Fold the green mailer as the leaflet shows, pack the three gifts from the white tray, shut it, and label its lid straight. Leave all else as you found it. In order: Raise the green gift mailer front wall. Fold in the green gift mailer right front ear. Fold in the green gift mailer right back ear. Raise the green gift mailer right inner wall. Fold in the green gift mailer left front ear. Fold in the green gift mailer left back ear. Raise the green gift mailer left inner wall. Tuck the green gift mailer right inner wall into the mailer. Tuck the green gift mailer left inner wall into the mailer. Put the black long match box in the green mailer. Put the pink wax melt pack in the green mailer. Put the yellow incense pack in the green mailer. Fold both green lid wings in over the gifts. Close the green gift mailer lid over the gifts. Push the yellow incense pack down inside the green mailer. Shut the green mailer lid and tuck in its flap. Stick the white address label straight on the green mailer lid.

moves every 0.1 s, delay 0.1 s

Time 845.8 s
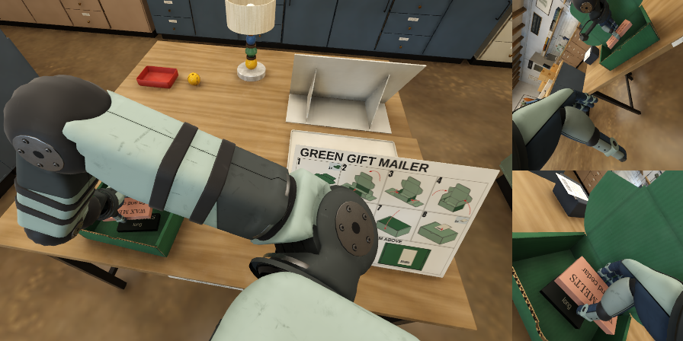C553 R417645321501600500492500600053t512507604i517572605m503572605r489573603e459539289 L401624231489599503543507410081t513511603i518411604m503411605r490410602e416543146 E439553

R503530501
R502521501
R501514500t501519498i500489500m500494500r500497500
R502507500t500506500i500496500m500498500r500499500
Rt500499500i500501500m500501500r500501500
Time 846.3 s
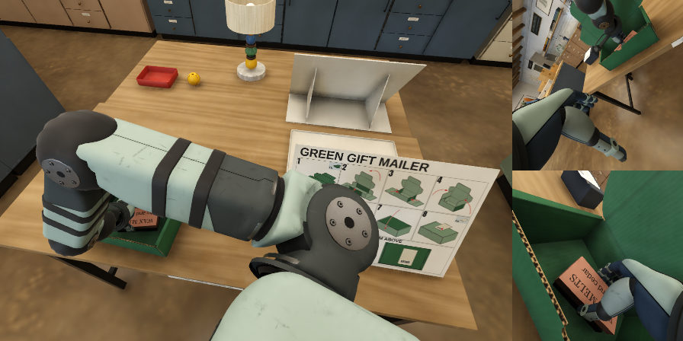C553 R417658321501600500492500600053t512507605i517572606m503573605r489573603e455552292 L401624231489599503543507410081t513511603i518411604m503411605r490410602e416542146 E439553

hold
R501499500i500501500m500501500r500501500
Rt500499500i500501500m500501500r500502500
Rt500498500i500503500m500503500r500503500
Rt500493500i500506500m500506500r500507500
Rt500492500i500507500m500507500r500508500
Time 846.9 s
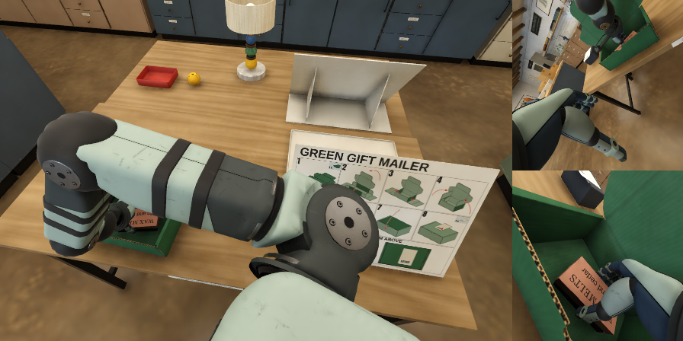C553 R417658321500600500492500600060t512503605i517576606m503576605r489576603e455552292 L401624231489599503543507410081t513511603i518411604m503411605r490410602e416542146 E439553

Rr500505500
Rt501498500m500502500
Rr500500499
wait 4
R502500502
hold
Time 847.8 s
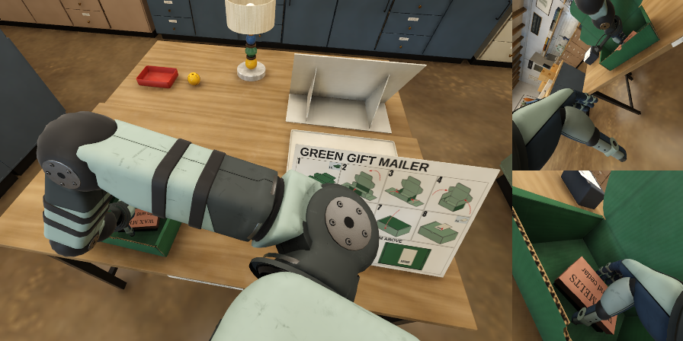C553 R417658321500600500492500600073t513497605i517582606m503582605r489582602e455552292 L401624231489599503543507410081t513511603i518411604m503411605r490410602e416542146 E439553

hold
hold
R502480500
R502460500
R503448500500501501500
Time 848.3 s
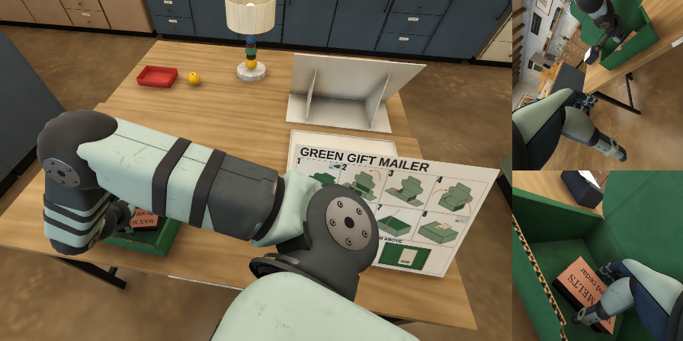C553 R418656321500600500492500600073t513497605i517582606m503582605r489582602e456550292 L401624231489599503543507410081t513511603i518411604m503411605r490410602e416542146 E439553

R506449499500503501500t500502500i500499500m500498500r500497500
R513455499500509501500t500505500i500496500m500495500r500495500
R521466498500515502500i500496500
R525478498500518503500t500501500i500501500m501500500
R526487498500519503500t500507500i500497500m500498500
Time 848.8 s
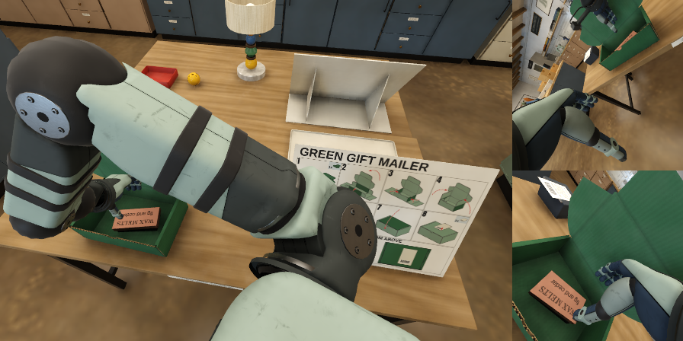C553 R423630320497600501507499600064t513501605i517578606m503577605r489578602e466529292 L401624231489599503543507410081t513511603i518411604m503411605r490410602e416542146 E439553

R525493498500518502500t500501500i500499500m500499500
R526496497500518502500t500503500
R526498497501519503500t500498500i500499500
R526499498501519503500i500499500
R526501498501519503500
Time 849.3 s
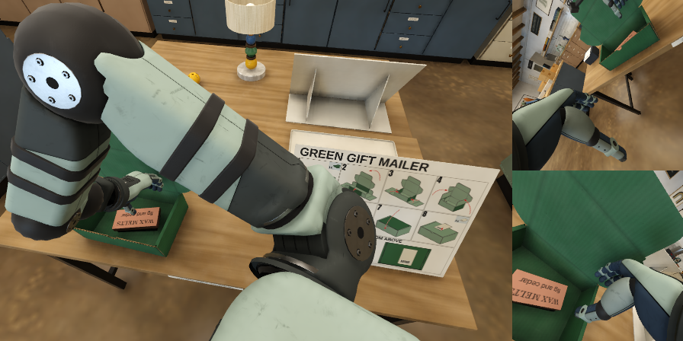C553 R436628319493600503541500591061t513503605i517577606m503577605r489578602e469527295 L401624231489599503543507410081t513511603i518411604m503411605r490410602e416542146 E439553

R526502497501519502500
R526503497501519502500
R525504497502518502500
R526504498502518502500
R526504499502518502500
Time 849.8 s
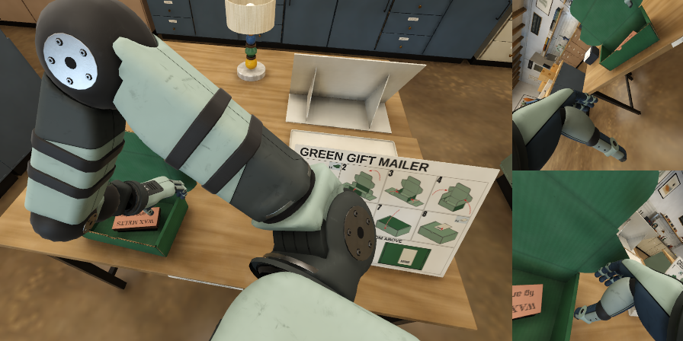C553 R449629318491599509569500572062t513502605i517577606m503577605r489578602e470527299 L401624231489599503543507410081t513511603i518411604m503411605r490410602e416542146 E439553

R526504500502519502500
R526504501502519501500
R527504502502519501500
R527503503502518501500
R527503504502519501500
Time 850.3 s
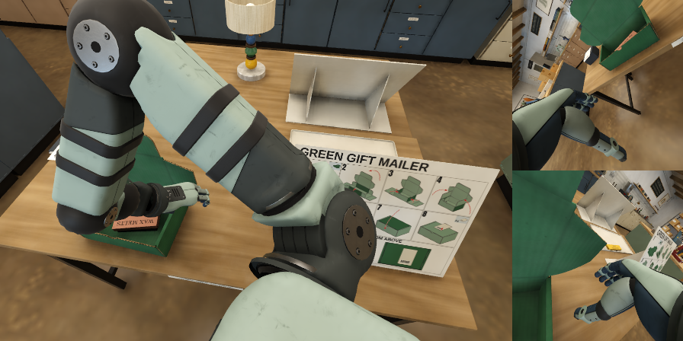C553 R461631318492598516588499547062t513502605i517577606m503577605r489578602e472528306 L401624231489599503543507410081t513511603i518411604m503411605r490410602e416542146 E439553

R528503506502519501500
R529503509501519501500
R529503511501519501500
R529503513502518500500
R530502515502518500500
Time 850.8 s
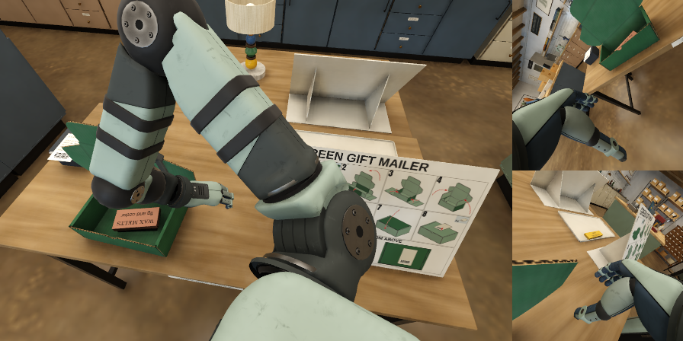C553 R477633323498598521599500511062t513502605i517577606m503577605r489578602e481530319 L401624231489599503543507410081t513511603i518411604m503411605r490410602e416542146 E439553

R531502518501519500500e524505526
R532501521501519500500e528506527
R533501527501519500500
R534501531500519500500
R535500534500519500500
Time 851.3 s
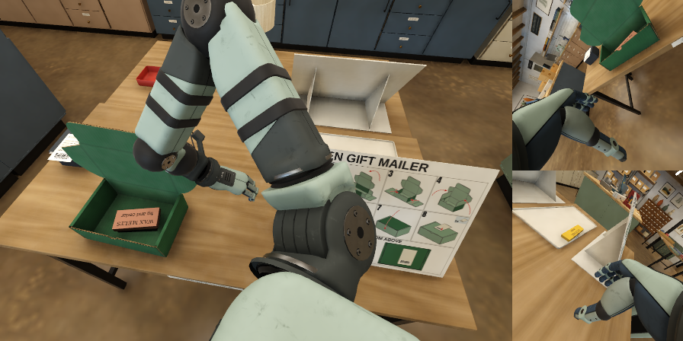C553 R494634335506597523597500476062t513502605i517577606m503577605r489578602e497532332 L401624231489599503543507410081t513511603i518411604m503411605r490410602e416543146 E439553

R535500534500518500500
R536500532500518500500e525503510
R536501529501519500500e520501506
R535500526501519500500e519504507
R533500523500519500500
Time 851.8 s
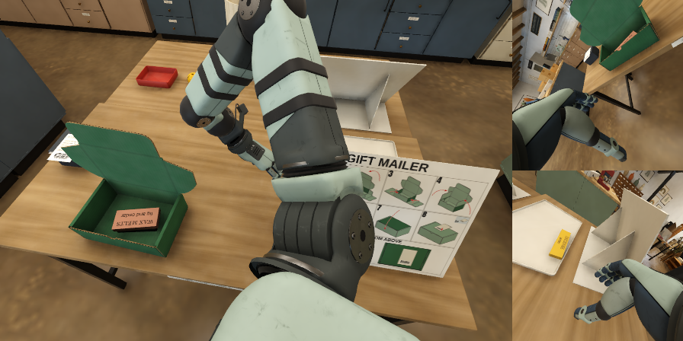C553 R513634352513597520583500444062t513502605i517577606m503577605r489578602e511534338 L401624231489599503543507410081t513511603i518411604m503411605r490410602e415542146 E439553

R533501519500519500500
R534502516500518500500
R534502514500518499500
R533502511500519499500
R532502508501519500500
